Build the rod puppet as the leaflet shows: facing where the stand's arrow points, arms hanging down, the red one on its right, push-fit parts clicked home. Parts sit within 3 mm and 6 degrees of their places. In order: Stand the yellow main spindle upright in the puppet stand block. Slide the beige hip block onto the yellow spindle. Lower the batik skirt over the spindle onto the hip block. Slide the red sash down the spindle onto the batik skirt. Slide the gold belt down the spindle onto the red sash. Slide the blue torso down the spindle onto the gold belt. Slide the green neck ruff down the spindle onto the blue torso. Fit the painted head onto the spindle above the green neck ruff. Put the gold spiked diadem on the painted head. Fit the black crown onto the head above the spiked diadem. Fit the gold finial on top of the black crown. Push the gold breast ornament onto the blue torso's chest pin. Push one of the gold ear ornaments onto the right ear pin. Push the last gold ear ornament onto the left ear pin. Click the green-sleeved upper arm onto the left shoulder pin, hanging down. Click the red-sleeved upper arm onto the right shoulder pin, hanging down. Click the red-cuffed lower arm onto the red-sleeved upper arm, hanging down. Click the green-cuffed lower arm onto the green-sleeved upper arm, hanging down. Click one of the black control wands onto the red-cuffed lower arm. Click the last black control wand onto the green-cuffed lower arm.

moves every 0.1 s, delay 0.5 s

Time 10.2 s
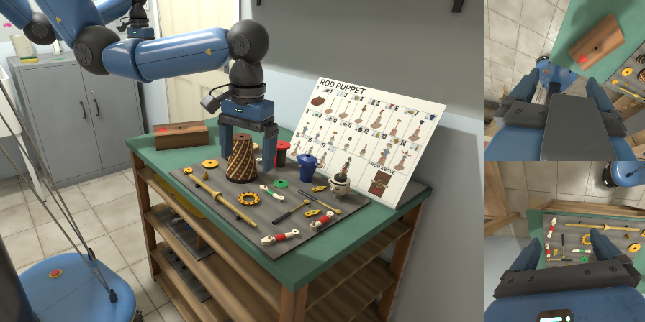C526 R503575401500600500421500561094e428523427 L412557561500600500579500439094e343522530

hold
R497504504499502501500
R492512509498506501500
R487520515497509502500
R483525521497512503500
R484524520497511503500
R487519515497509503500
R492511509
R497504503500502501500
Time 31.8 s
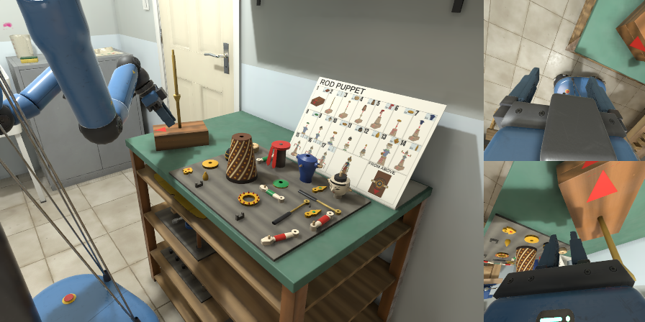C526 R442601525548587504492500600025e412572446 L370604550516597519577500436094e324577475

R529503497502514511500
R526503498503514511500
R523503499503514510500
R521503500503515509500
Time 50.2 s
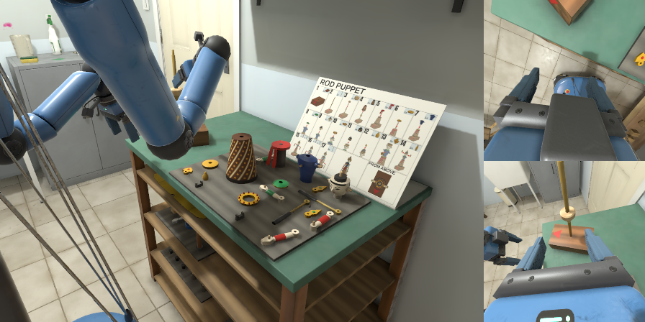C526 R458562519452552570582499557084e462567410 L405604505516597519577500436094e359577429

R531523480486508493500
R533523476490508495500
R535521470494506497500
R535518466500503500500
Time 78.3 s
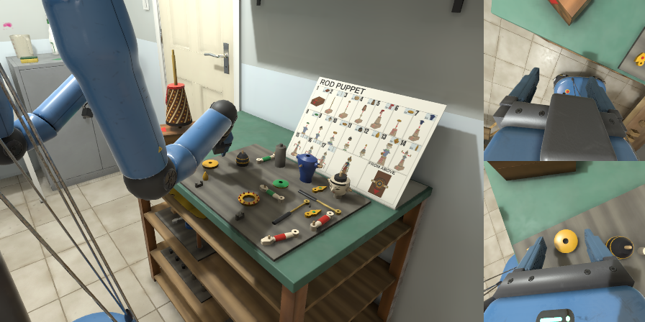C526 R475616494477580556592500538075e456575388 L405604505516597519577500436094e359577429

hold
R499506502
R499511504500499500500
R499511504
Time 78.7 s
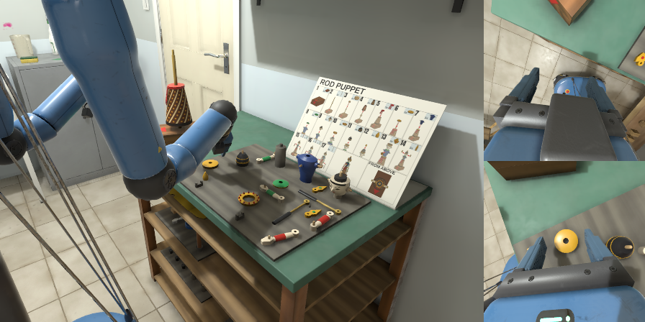C526 R475616494477580556592500538075e456575388 L405604505516597519577500436094e359577429

R499510503
R499509503
R499507502
R500504501
hold
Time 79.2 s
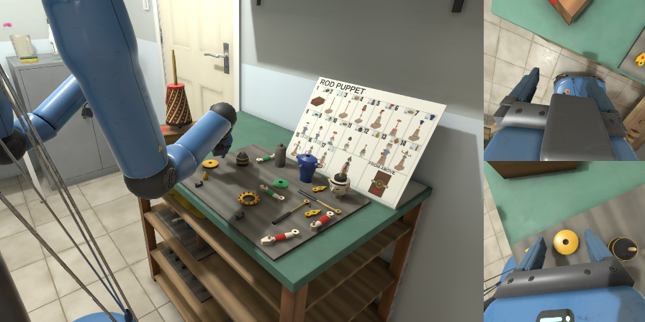C526 R475619495477580556592500539075e457575389 L405604504516597519577500436094e359577429

R500500500
R500500500500500500460
R500500500500500500460
R500499500500500500460
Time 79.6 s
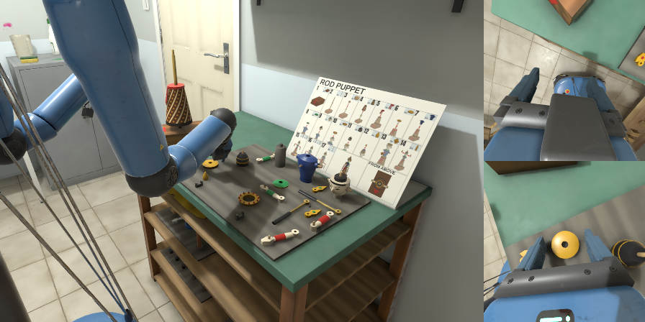C526 R474623496477580555592500539075e457575390 L405604505516597519577500436094e359577429

hold
R500500500500500500460
R500500500500500500490
R500500500500500500490
R500500500500500500490
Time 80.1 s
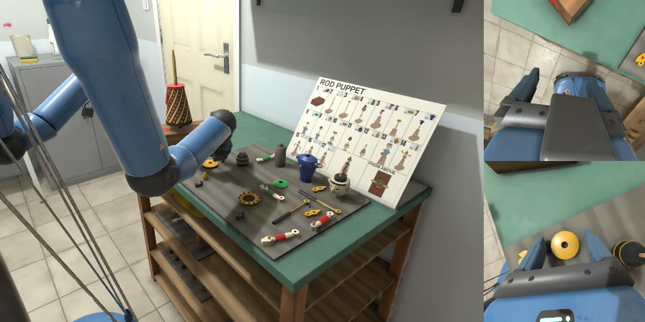C526 R474623496477580556592500539067e457575390 L405604505516597519577500436094e359577429

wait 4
R500489500
R499478501
R496470505
R493466510
R489462515
R486458520
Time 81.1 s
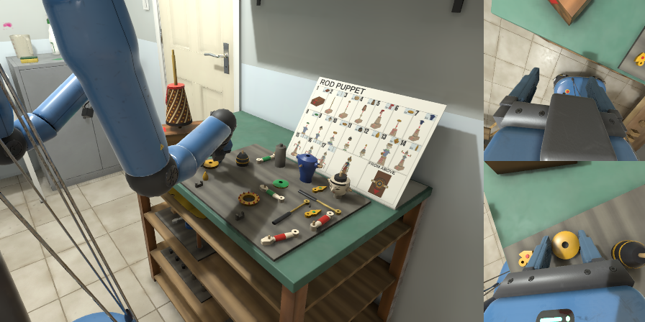C526 R474623496477580556592500539053e457574390 L405604505516597519577500436094e359577429

R485456522
R485457521
R485457521500500500500
R485457521
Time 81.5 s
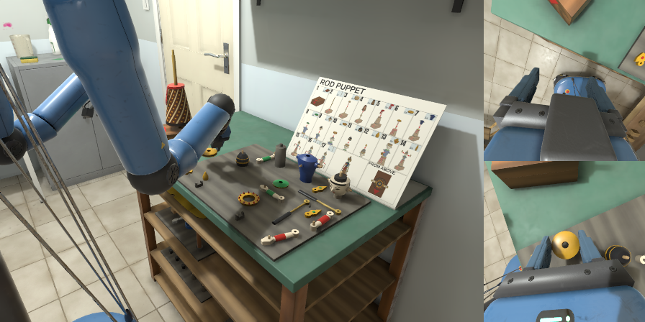C526 R473611498477580556592500539053e457574392 L405604504516597519577500436094e359577429

R485456521
R485456521
R486457521
R485457521
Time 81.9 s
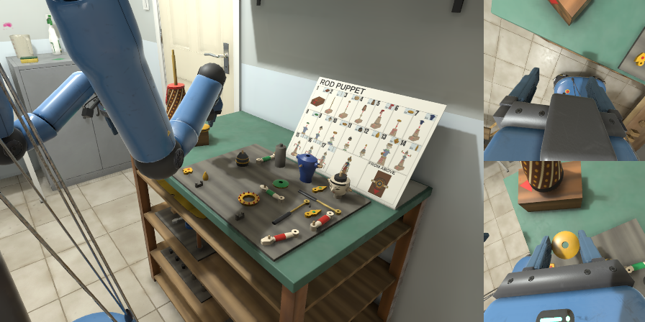C526 R467592508477580555592500539053e458571402 L405604505516597519577500436094e359577429

R485456521
R485456521
R485457521
R486458521
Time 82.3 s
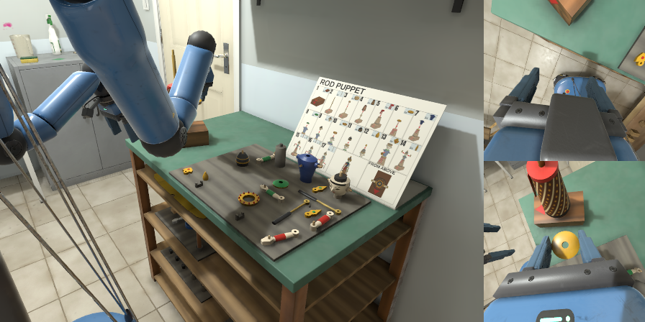C526 R460573517477580556592500539053e459564416 L405604505516597519577500436094e359577429

R487463519
R489470517
R490480516
R492489514
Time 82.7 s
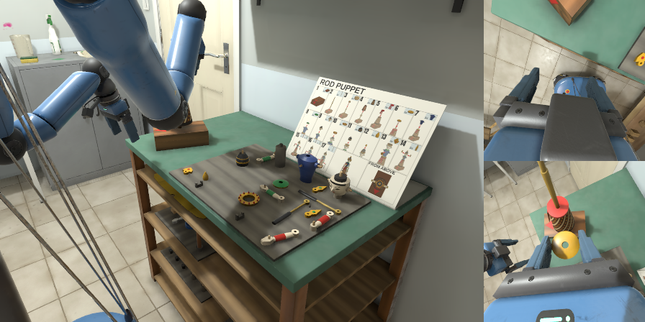C526 R454553527477580555592500539053e457554430 L405604505516597519577500436094e359577429

R496497509
hold
R499501500
hold
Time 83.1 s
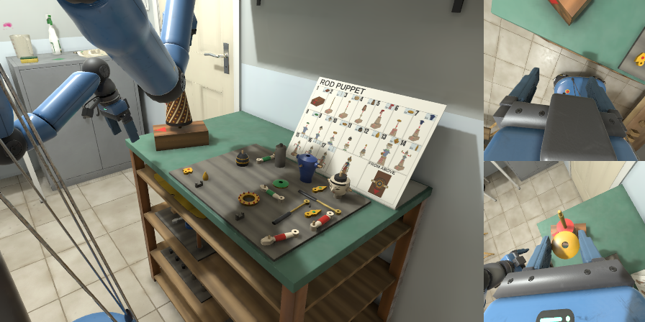C526 R448537535477580555592500539053e455541442 L405604505516597519577500436094e359577429

R500500500
hold
R500499500
hold
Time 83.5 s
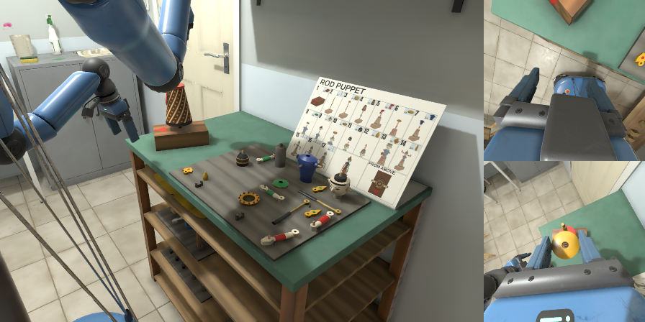C526 R446535540477580555592500539053e454538445 L405604505516597519577500436094e359577429

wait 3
R496500510
R492501519
R490502523
R490502522
R494503513
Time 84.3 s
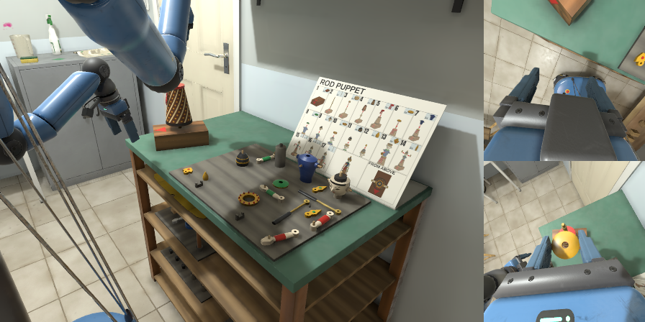C526 R446535540477580555592500539053e454538444 L405604505516597519577500436094e359577429

R498504504
R500505501
R500505500
R500506499
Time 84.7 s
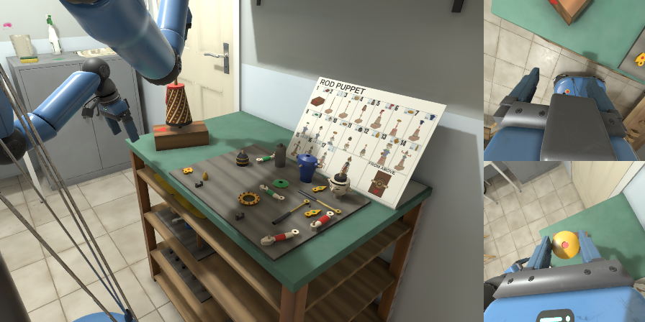C526 R443536546477580555592500539053e453533448 L405604505516597519577500436094e359577429

R500507500
R500508500
R500508500
R500508499
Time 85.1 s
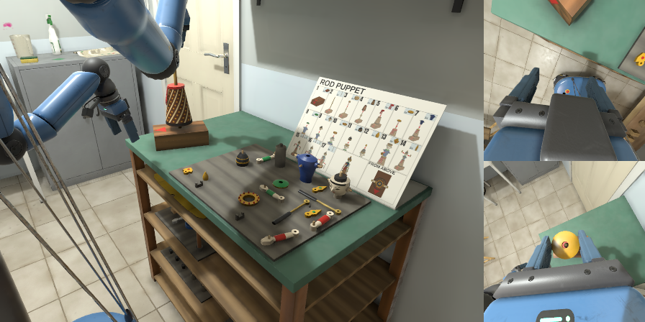C526 R441538550477580555592500539053e452531449 L405604505516597519577500436094e359577429

R500508499
R500505500
hold
hold
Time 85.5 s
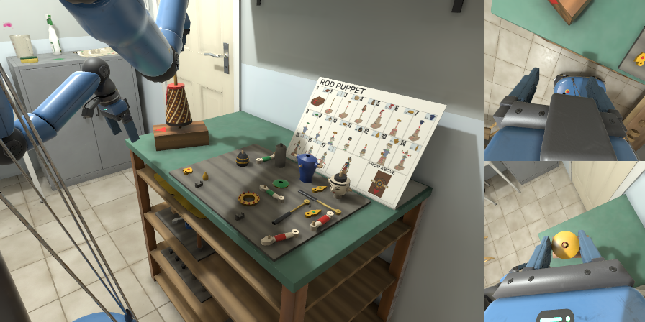C526 R441541550477580555592500539053e452533448 L405604505516597519577500436094e359577429

hold
R500511499
R500523499
R500532500
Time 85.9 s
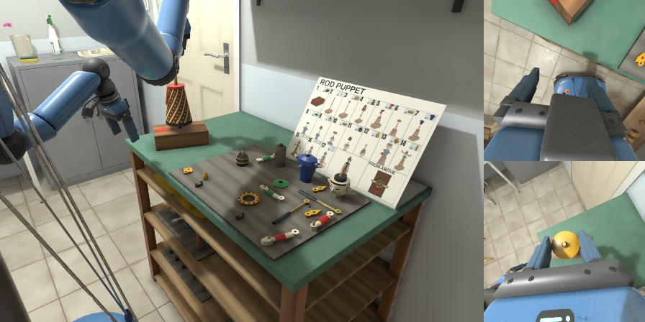C526 R441544550477580555592500539053e452534447 L405604505516597519577500436094e359577429

R500535500
R500532500
R500526500
R500518499
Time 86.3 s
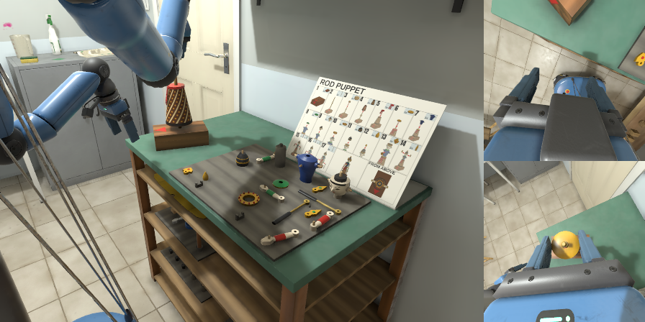C526 R441548550477580555592500539053e452535446 L405604505516597519577500436094e359577429

R500513499
R500511500
R500509500
R500505500
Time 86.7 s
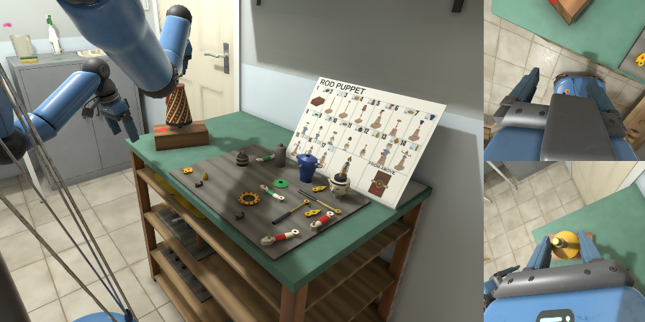C526 R441562550477580555592500539053e452541443 L405604505516597519577500436094e359577429

hold
hold
R500501500500500500514
hold
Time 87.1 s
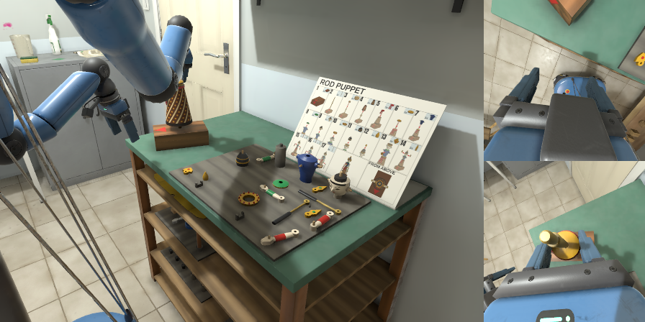C526 R441568550477580555592500539053e451543441 L405604505516597519577500436094e359577429

hold
hold
hold
hold
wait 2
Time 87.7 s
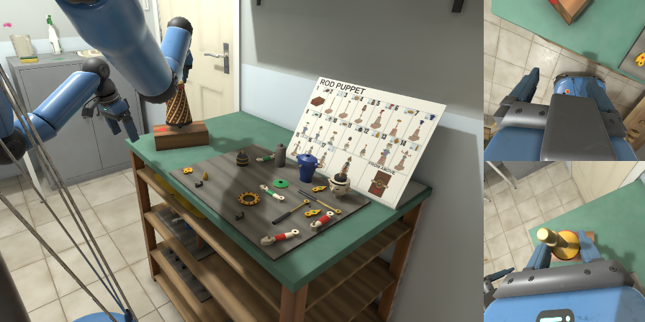C526 R441568550477580556592500539057e451543441 L405604505516597519577500436094e359577429

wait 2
R501488496
R505478491
R517483483500499500500
R529495476500498500500
R537505473500498500500
R541511471500497500500
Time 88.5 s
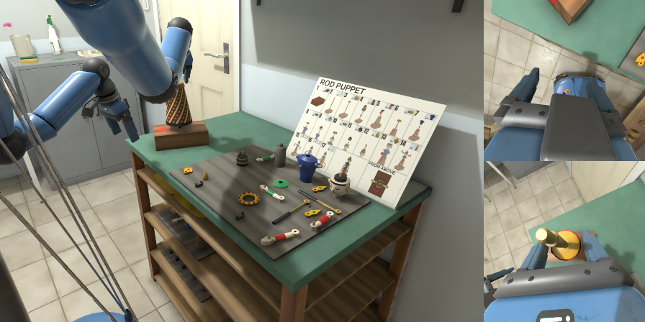C526 R441569550477580556592500539067e451543441 L405604505516597519577500436094e359577429

R542514470500497501500
R542514470500497501500
R541514470499497500500
R542514470499497500496
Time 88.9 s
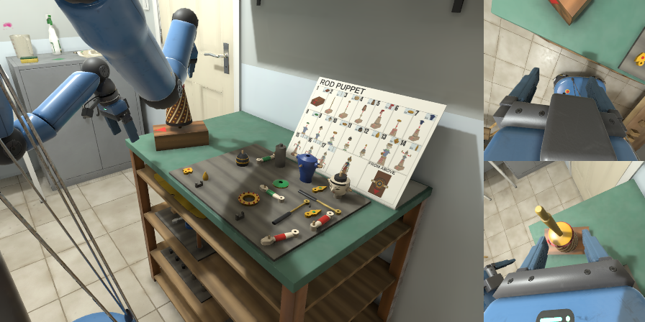C526 R448562543476580556592500540067e455547437 L405604505516597519577500436094e359577429

R542513470500497500500
R542513470500497500500
R542514470500497500500
R542513471500497500500
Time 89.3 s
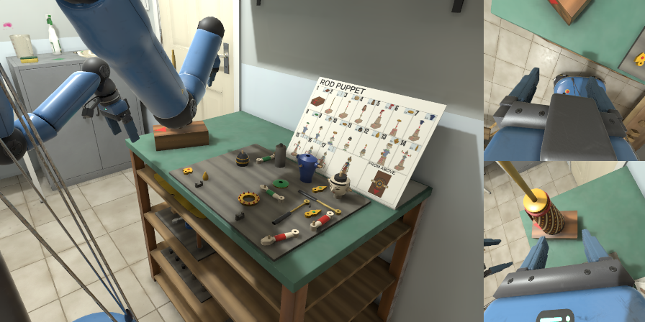C526 R467568530473579555590500544067e464555427 L405604505516597519577500436094e359577429

R541513471500497500500
R541513470500498500500
R542514470500498500500
R542513470500497500500
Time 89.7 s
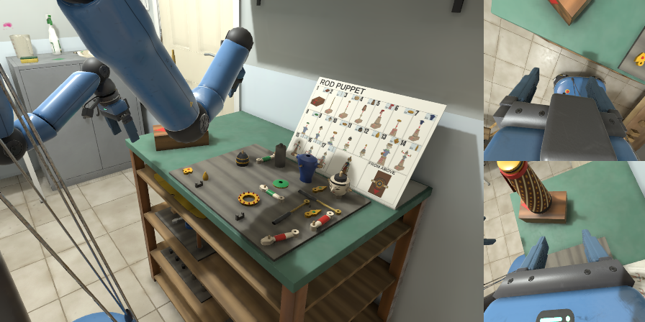C526 R485574516471579554588500548067e471559419 L405604505516597519577500436094e359577429

R542513470500497500500
R542513470499497499500
R541513470499497499500
R541513471500498500500
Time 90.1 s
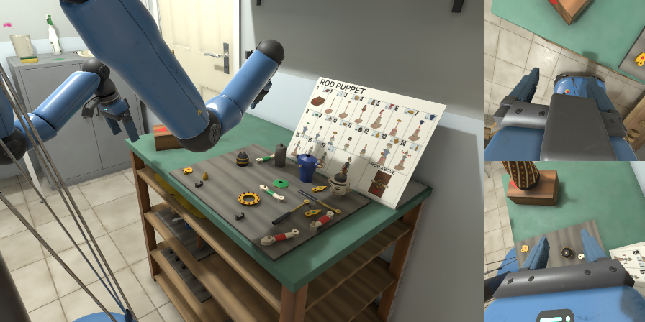C526 R504580503468579553586500551063e478561411 L405604505516597519577500436094e359577429

R541513471500498500500
R541513471500497500500
R537514474500497500500
R530516479
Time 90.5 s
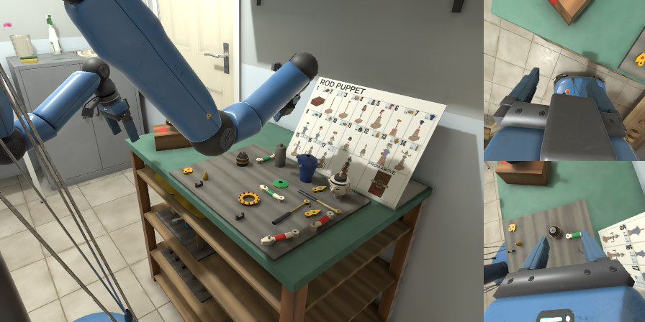C526 R522586489466579551583500555063e487560406 L405604505516597519577500436094e359577429

R518517488500499499500
R509517495
R503510499
R501503500
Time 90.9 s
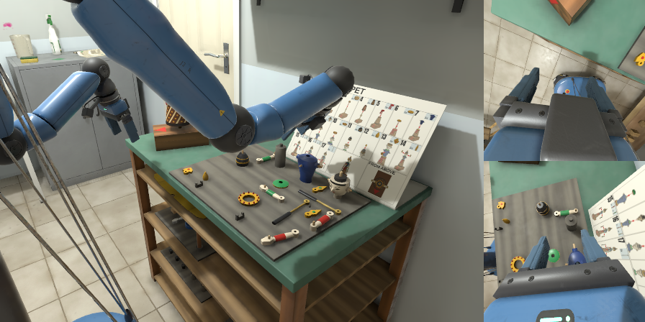C526 R541592476463579550581500559063e497556402 L405604505516597519577500436094e359577429

hold
hold
hold
hold
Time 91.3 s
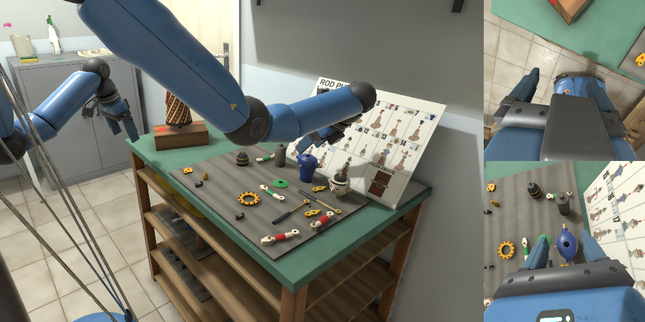C526 R550599470462578549579500561063e503552401 L405604504516597519577500436094e359577429

hold
R497508502
R495516504499499500500
R495517504
R497513503
R498511503
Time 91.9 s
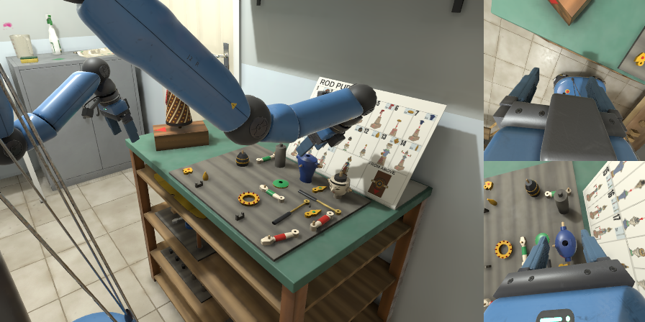C526 R550600470463579549580500561063e503552401 L405604505516597519577500436094e359577429

R498509503
R499505501
hold
hold
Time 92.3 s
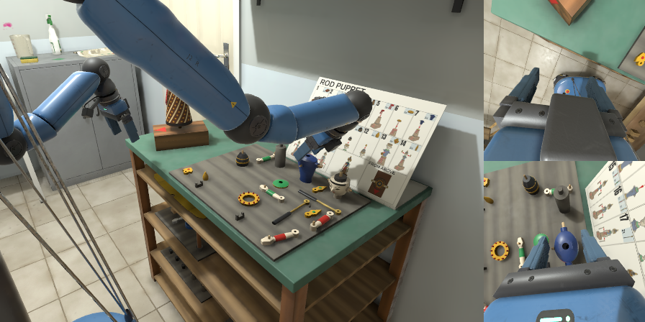C526 R548606472462579548579500561063e502552402 L405604505516597519577500436094e359577429

R500500500500500501460
R500500500500500501460
R500499500500500500460
R500499500500500499460
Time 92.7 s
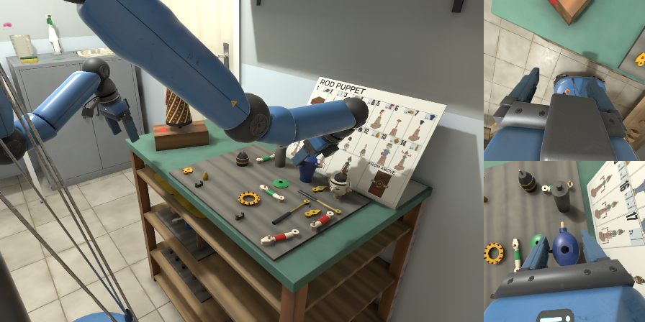C526 R548610473462579548579500561063e502552403 L405604505516597519577500436094e359577429

R500499500500500500490
R500499500500500500490
R500499500500500500490
hold
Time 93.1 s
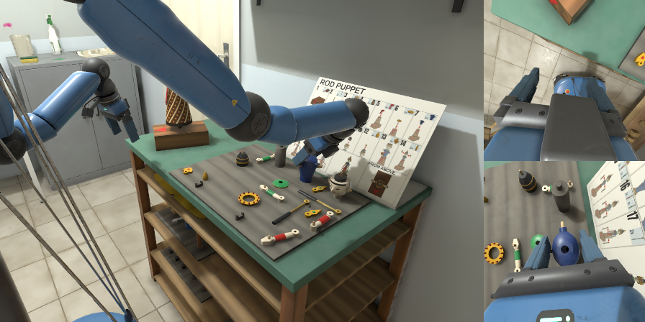C526 R548610473462579548579501561051e503551403 L405604505516597519577500436094e359577429

hold
hold
hold
R500491500
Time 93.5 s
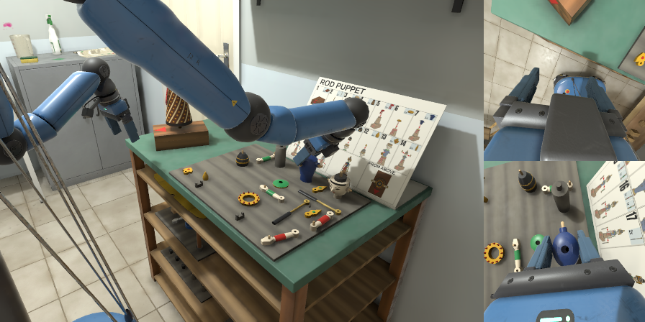C526 R548610473462579548579501561050e503551403 L405604505516597519577500436094e359577429

R499482500
R498477500
R496475502
R489476507500501500500
R483479511500502500500
R484484511500502500500
R488489508
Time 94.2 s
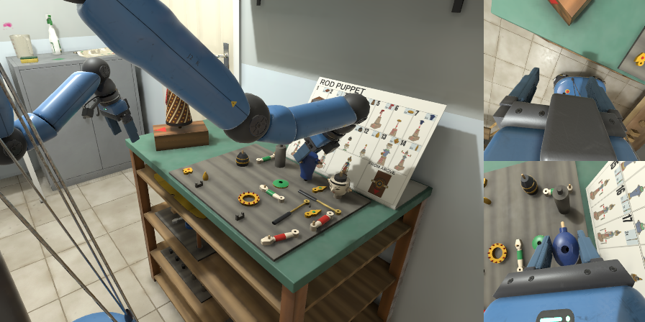C526 R548606473462579548579500561050e502552403 L405604505516597519577500436094e359577429

R494494504501501501500
R498498500
R500500499500500500500
hold
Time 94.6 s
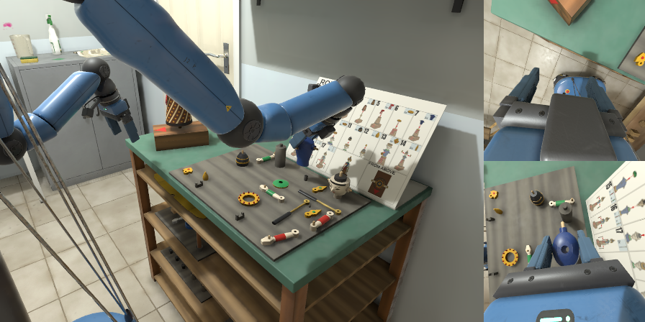C526 R543596476463579549580500560050e498555403 L405604505516597519577500436094e359577429

B499501500
B492504500
B480508499
B472510499
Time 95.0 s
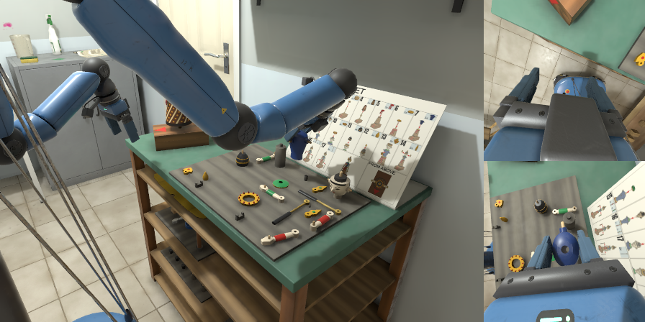C526 R540592478464579550581500559050e496556403 L405604505516597519577500436094e359577429

B475509499
B486505500
hold
hold
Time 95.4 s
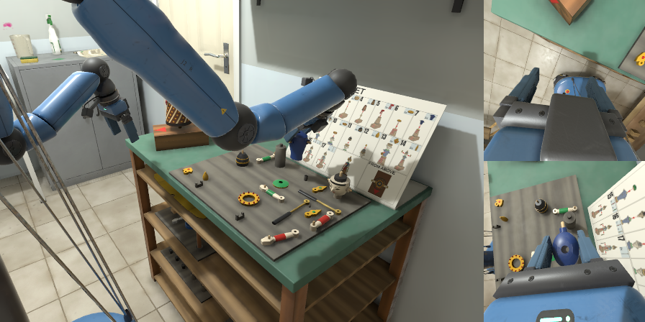C526 R539593477463579549581501559050e495556402 L404604504516597519577500436094e357577429

hold
hold
hold
R496495497
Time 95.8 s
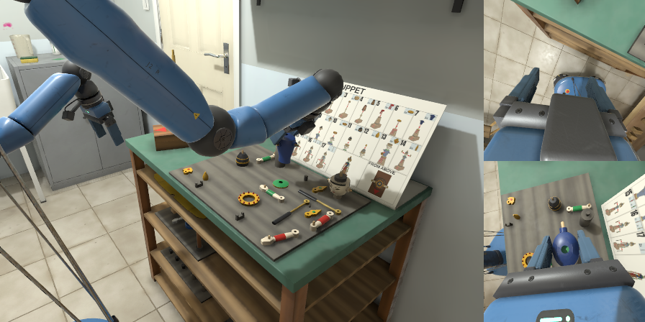C526 R529591469465579550581499558050e486556396 L394603497517597519577500436094e349577423

hold
hold
hold
R493493506500501500500
